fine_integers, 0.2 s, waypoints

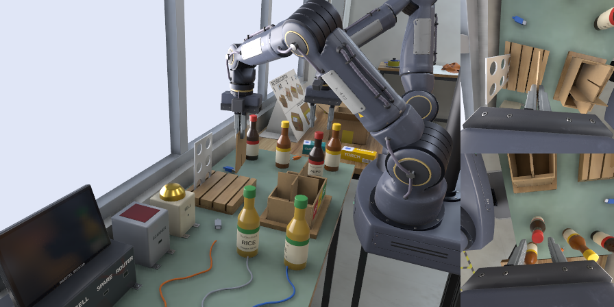R 329 -176 200, 0 0 -100, 100 0 0, 44. L 522 45 204, 1 0 -100, -99 -12 -1, 3. Base. Camera 134 1017 555, 37 -85 -37, -92 -40 2
32867,-17579,19978,-22204,-22184,62,4375,52172,4497,20430,-23503,20768,-89,295,0,0,0

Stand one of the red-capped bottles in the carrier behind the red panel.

32884,-17566,19992,-22206,-22185,61,4376,48651,4299,22066,-25934,17634,-65,0,4,2,1
